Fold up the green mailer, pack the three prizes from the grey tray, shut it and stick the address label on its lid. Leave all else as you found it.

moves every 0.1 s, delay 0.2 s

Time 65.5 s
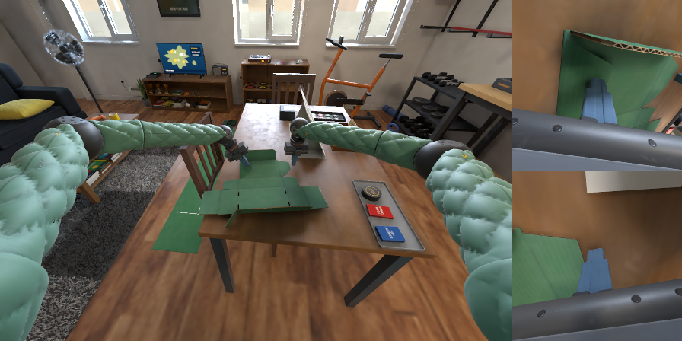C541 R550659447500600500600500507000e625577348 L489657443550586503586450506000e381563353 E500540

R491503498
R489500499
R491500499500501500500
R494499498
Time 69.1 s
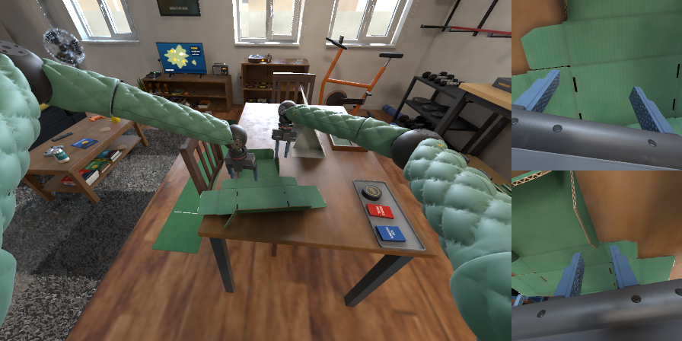C541 R531639437492591460599510503036e611573355 L489639397510599512597493475106e379523348 E500540

R500512490488497494500 L514528462e521518514
R500520492492498496500e469509508 L507539471501501501500e504545513
R500528496e473507506 L502534484e498547508
R499528499499500499500e477511504 L499522495500500500500e500530506
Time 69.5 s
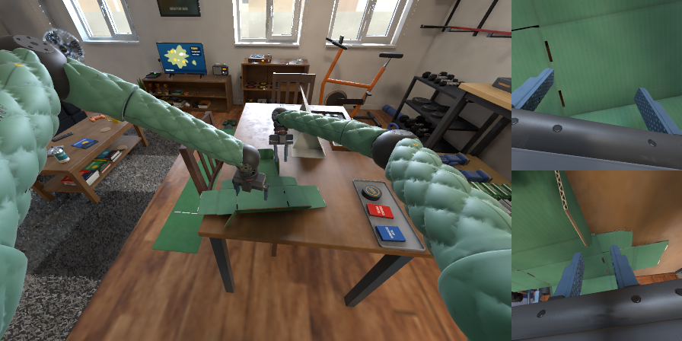C541 R530643433502583444600502506036e599575359 L495646381506598516595499469110e388522352 E500540

R499518498 L500514498
R500506498 L500513498
L500508499
hold
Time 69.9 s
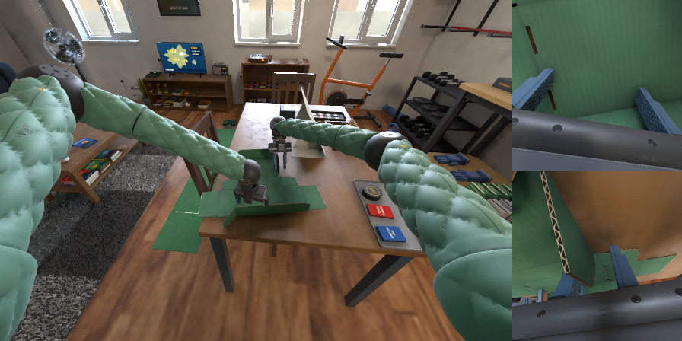C541 R530654432504580441600500507036e595577360 L496658377506598517595500469110e388535354 E500540

hold
hold
hold
R501498499
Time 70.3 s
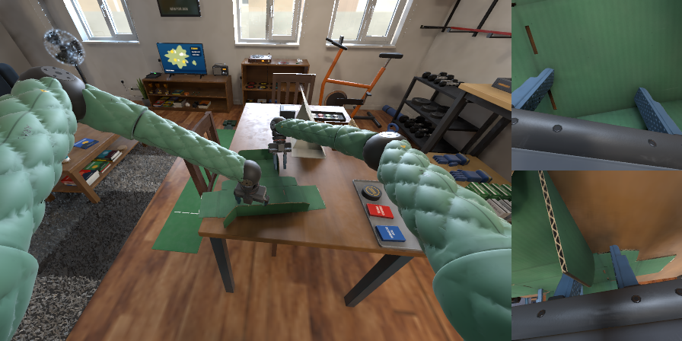C541 R530654433504581441600500507036e594578360 L496658378505598517595500469110e388536355 E500540

hold
hold
hold
R494503500501499500500
R489506500501498500464
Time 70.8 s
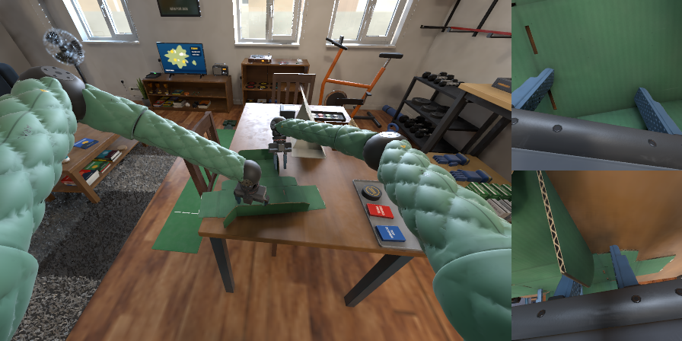C541 R531654433504581441600500507036e594578360 L496658378505598517595500469110e388535355 E500540

R490505500
hold
hold
hold
